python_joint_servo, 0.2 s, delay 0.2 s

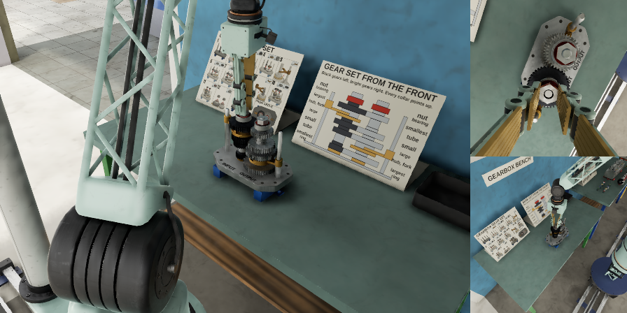R joints -29 30 107 0 43 -77, 659 346 247, 0 0 -100, -96 -27 0, 29. Torso joints 155. Camera -160 -394 798, 61 57 -55, 69 -73 0
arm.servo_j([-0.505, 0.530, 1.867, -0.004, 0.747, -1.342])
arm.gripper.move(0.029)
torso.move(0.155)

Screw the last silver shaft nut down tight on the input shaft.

arm.servo_j([-0.505, 0.531, 1.865, -0.001, 0.749, -0.671])
arm.gripper.move(0.019)
